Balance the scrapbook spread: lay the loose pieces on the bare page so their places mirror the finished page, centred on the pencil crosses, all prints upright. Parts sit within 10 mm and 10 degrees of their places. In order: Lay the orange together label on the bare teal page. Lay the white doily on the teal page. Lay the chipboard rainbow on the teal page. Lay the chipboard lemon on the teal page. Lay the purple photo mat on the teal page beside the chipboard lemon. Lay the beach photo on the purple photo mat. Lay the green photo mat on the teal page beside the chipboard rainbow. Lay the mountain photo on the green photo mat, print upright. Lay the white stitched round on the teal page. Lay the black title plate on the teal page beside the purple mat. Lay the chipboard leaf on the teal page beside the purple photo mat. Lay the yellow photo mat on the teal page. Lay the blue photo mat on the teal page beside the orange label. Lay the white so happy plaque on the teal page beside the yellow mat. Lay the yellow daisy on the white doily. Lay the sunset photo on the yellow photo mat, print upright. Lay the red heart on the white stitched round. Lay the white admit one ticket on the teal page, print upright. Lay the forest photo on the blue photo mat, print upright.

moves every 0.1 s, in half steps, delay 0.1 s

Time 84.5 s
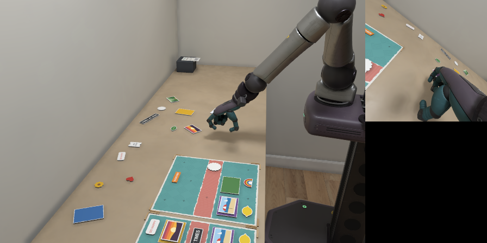C526 R540647536502600499407502536033t515514609i515580610m506543575r490540566l478539559e611527495

R505508675501512502500e394554535
R505512675501510502500e389554556
R505514675501510502500e390554575
R506516673501510502500e394554591
R508518665500510502500e405554600
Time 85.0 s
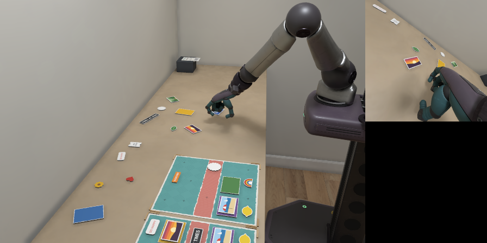C526 R540649571501600500410501543033t515514609i515580610m506543575r490540566l478539559e590538502

R507520652500510502500e417552601
R505520627e434548591
R504520600501506502500
R504522565
R503520538
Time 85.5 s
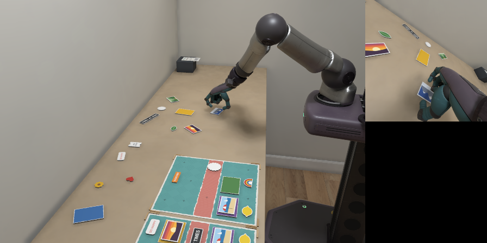C526 R541653600500600500412500548033t515514609i515580610m506543575r490540566l478539559e574548521

R504514517500502500500
hold
hold
R502500500
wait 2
R502510500
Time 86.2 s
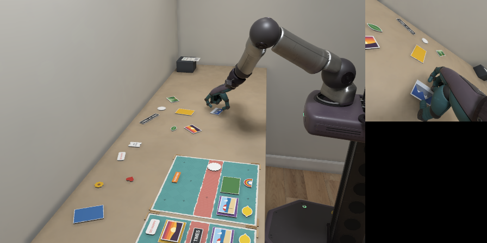C526 R541656605500600500413500549033t515514609i515580610m506543575r490540566l478539559e571551525

R502520500
R502526500
R502524500t501501499i500499499
R502518500t500503499i500497499m500500499r500500499
R502512500t501504498i501495498m500501500r500499500
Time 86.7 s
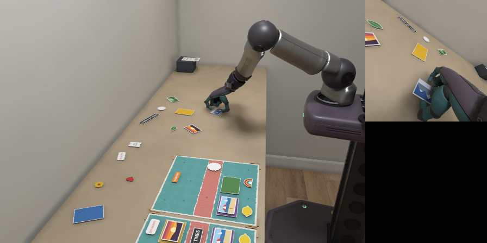C526 R541660605500600500413500549033t515514609i515580610m506543575r490540566l478539559e569554526

R502508500t501506499i500498500r500499500
Rt500502500i500498500m500500499r500500499
Rt501506498i501494498m500500497r500500497l501500497
Rt501503498i501495498
Rm500500497r500500497
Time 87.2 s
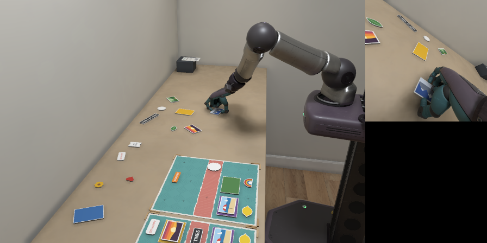C526 R541661605500600500413500549026t516519607i516576608m506544573r490540565l478539559e569555526

R502500499t500503499m500500497r500500497l500501498
R502496499m500500497r500501498
R502490499m500500497r500501498l500501498
R502484500
R502478500e508488494
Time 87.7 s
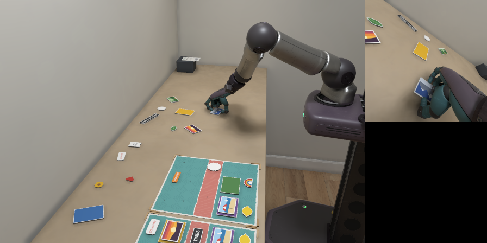C526 R541661605500600500413500549026t516519606i516575607m506544568r490540561l479540555e569555526

R501482502t500505499i500495499m500500499r500501498l500500499
Rm500500498l500501498
hold
Rt501506499i501494499m500500497r500501498l500501498
hold
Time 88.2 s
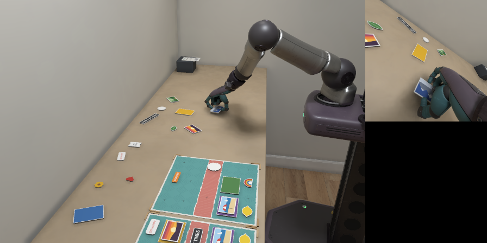C526 R541658605500600500413500549025t516519606i516575607m506544566r490541559l478541553e570553525

hold
R502488492500494500500t500507499i501493498m500501499r499501498l500500499
R503478480500486500500
R503470449500464500500
R503470416500442500500e523470473
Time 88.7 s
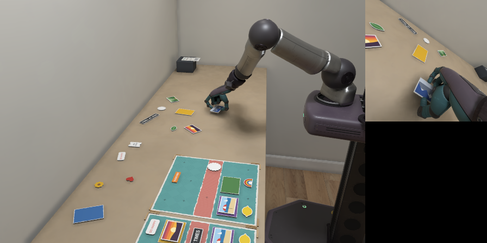C526 R541657604500600500412500547026t517519607i516575608m506545563r490543556l478542551e571552525

R499472380500416500500e527470466
R501476356500400500500e528472462
R499480341500390502500e530472462
R500484335498386501500e528476462
R500486335498384500500e529480460
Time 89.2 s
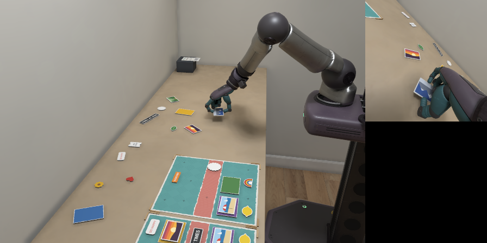C526 R541652581500600501400500494026t516519607i516575608m506545563r490543556l478542551e576546518

R500488335498384500500e527486457
R501490333498384500500e526492453
R501494333498384500500e527498449
R499496333498382500500e526504447
R499500333498382500500e524510444
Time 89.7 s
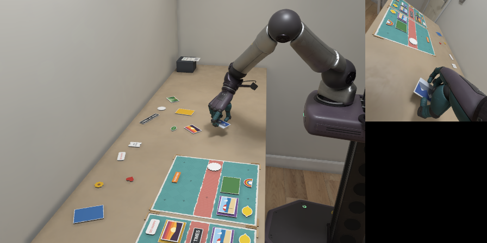C526 R540649547500600501436500423026t516519607i516575608m506545563r490543556l478542551e582542508

R500502335498384500500e523516440
R500504335498384500500e522524439
R500506335500386500500e520532437
R500508335500386500500
R500508335500386500500
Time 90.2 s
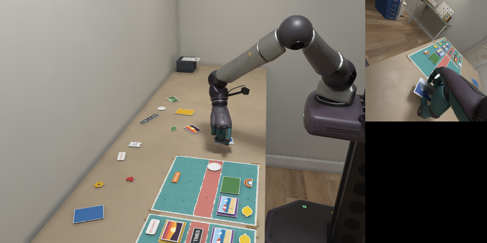C526 R540650513500600500513500401026t516519607i516575608m506545563r490543556l478542551e587546496

R500510335498386500500
R500512337498386500500
R501514341498390500500
R502516360500402500500
R502516385500420500500
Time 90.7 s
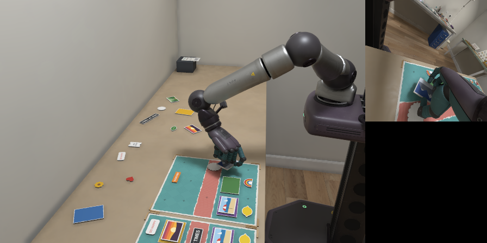C526 R540653480500600500581500441026t516519607i516575608m506545563r490543556l478542551e590556485

R503516422500446500500
R502518453498468500500
R502520478
R502522492500494502500
R502520500
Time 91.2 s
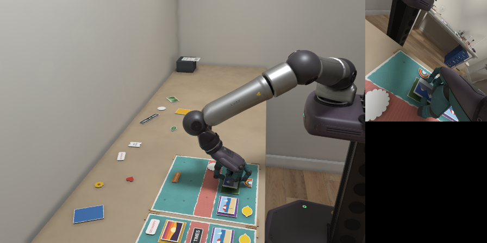C526 R540656463500600500597500477026t516519607i516575608m506545563r490543556l478542551e589567480

R502514500t500505499i500495499
Rt500502500i500498500
Rt500499500i500501500
Rt499497501i500503500
hold
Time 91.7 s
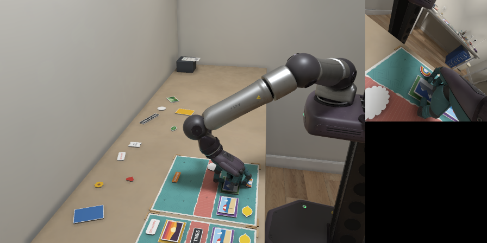C526 R540659463500600500598500478026t516519607i516575608m506545563r490543556l478542551e589569479

Rt500498500
Rm500499503r500499502l500499501
R501496502
R501494502m500499505r500499504l501499504
Rt500499500m500500506l501499503
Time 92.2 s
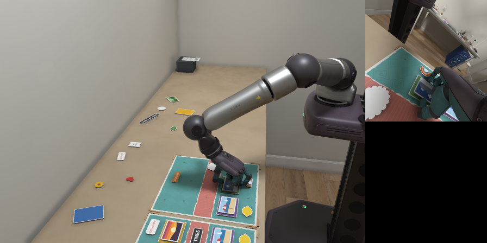C526 R539659463500600500597500478029t516517607i516578608m506544566r490542558l478541552e589569479

Rm500500506r500499507l501499505
Rm500500505
Rm500500503l501499504
Rm500500502r500500502l500500502
Rl500500502
R504494501
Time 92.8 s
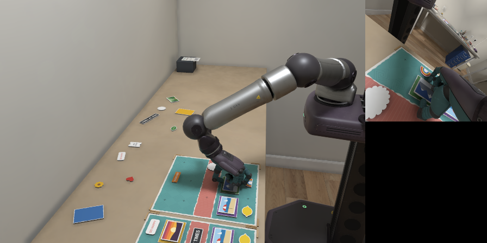C526 R539659463500600500597500478030t516516607i516578608m506544574r490541565l478539559e589568479

R504490501
R501482504500502500500
R497476512500506500500
R488472532500518500500
R476472562500536500500
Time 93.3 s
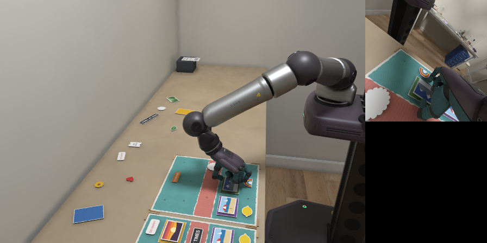C526 R539656464500600500597500476030t516516607i516578608m506544574r490541566l478539559e590567480

R461474597500556500500
R450474625498574500500
R441478644500584500500
R439480652500588500500
R438484654500590500500e454482575
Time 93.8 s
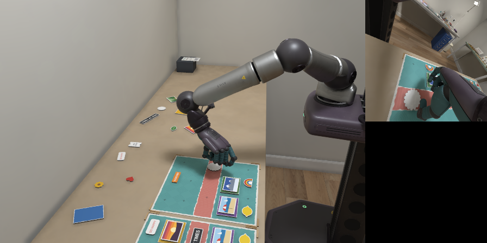C526 R530651485500600500578500437030t516516607i516578608m506544574r490541566l478539559e584560489

R438486656500590500500e456488576
R436488655500590500500
R436488655500590500500
R436492655500592502500
R438494656500592502500
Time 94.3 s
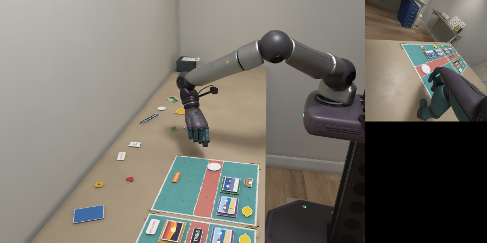C526 R516649516501600500525500403030t516516607i516578608m506544574r490541566l478539559e575557505

R438496656501590502500
R438498656502590500500
R437500653502590500500
R436502655500590500500
R436504655500590502500
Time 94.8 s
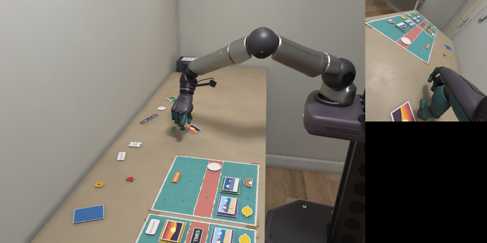C526 R503649548501600500461500408030t516516607i516578608m506544574r490541566l478539559e568558521

R436506655501590502500
R437508653501590502500
R437508653501590502500
R437510653501592502500
R437512653501592502500
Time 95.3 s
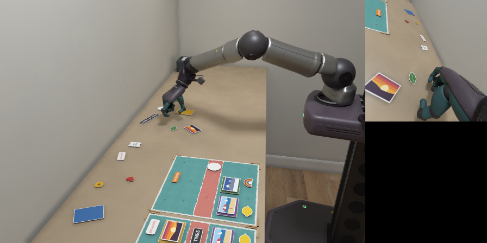C526 R489651579501600500414500449030t516516607i516578608m506544574r490541566l478539559e564563534

R438514647502588500500
R439514641501584502500
R446514623501574502500
R456516600501560502500
R468516568501542502500
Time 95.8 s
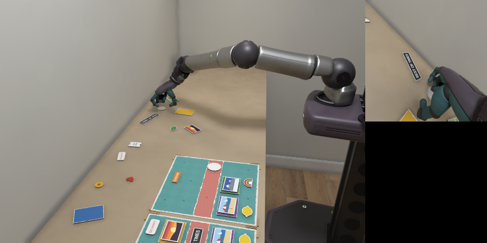C526 R477654608500600499400501507030t516516607i516578608m506544574r490541566l478539559e561574546

R481518543502526500500
R491514520
hold
hold
hold
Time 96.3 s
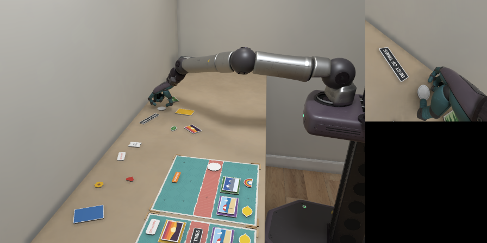C526 R473657616500600500402500522030t516516607i516578608m506544574r490541566l478539559e560582551

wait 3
R502498499
hold
hold
R502508500
R502518500
R502524500
R504522499t500502499i500497500
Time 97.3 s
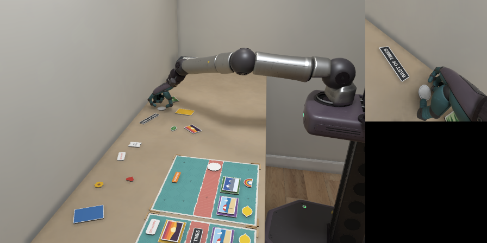C526 R473658616500600500402500522030t516516607i516578608m506544574r490541566l478539559e560582551

R504516499t499502500i500497499
R504510501t500502499i500495500
R502504500t501505500i501495500
hold
Ri501495500
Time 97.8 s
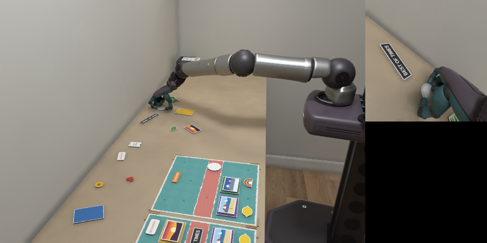C526 R473661616500600500402500522023t517520607i517572607m506544574r490541566l478539559e560584552

Rt500499500i500499500
Rt499501499i500497499m500500499r500500499l501500499
Rt499504498i500495498m500500497r500500497l501500497
hold
Rt500507498i501493498m500500497r500500497
Rm500500497r500500497l501501498
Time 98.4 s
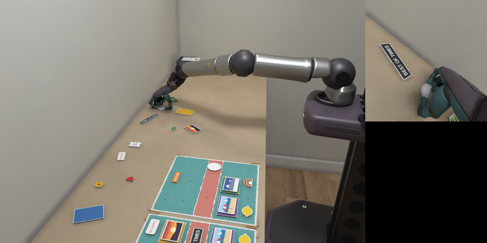C526 R473661615500600500402500522023t517520607i517572607m506544571r490541563l479539557e560584552

Rm500500497l501501498
R502496500m500500497r500500497l500501498
R502492500
R502484500t500505499i501494499m500500497r500501497l500500498
R502476500t500503499i501495499m500500497l500501498
Rt500502499i501496499m500501498
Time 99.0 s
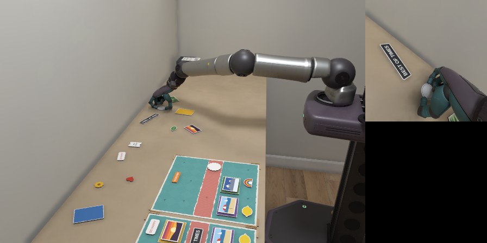C526 R473660616500600500402500522023t517520607i517572608m506544567r490541559l479540554e560584552

Rr500501500
Ri500496499m500500501l500500501
Rr500500501
hold
hold
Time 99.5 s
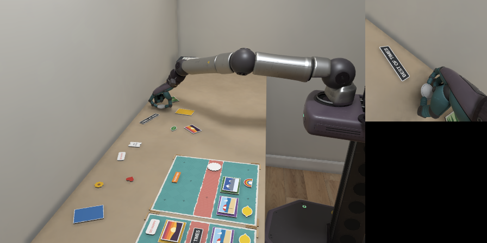C526 R473658616500600500402500522023t517520607i517572608m506544566r490542558l478541553e560583551

R508486494500502500500
R513476483
R530468456e501462438
R547468429e507446409
R567472397e514434380
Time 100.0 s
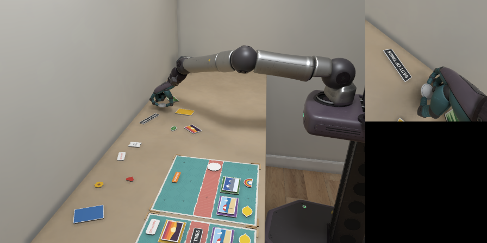C526 R476655612500600500403500523023t517520607i517572608m506544566r490542559l478541553e560579547

R578474377m500500501r500500501
R588480365t500503499i501495498r500501500
R591484360t500504499i501494498m500500499r500501499l501500499
R594486359t500505499m500501498r500501498
R594488359t500505498i501493497m500500497r499501498l500500498
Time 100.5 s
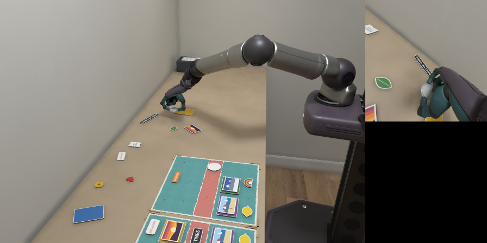C526 R491650586500600500403499523023t517520607i517572608m506544566r490542558l478541553e566564521

R591490360t500506498i501492497m500501498e576444385
R591494360r500501498e584450389
R591496360m500501499l500501499e591456395
R591498360r500500499e599458403
R591500360e605462411
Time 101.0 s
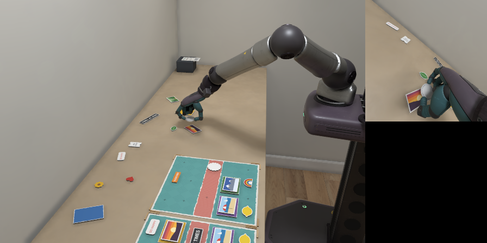C526 R510649558500600500403500523023t517520607i517572608m506545563r490543556l478542551e582552498

R591504360e612464417
R593506361e616466426
R591508360e620468435
R593510362i501494498
R591512362t500506498
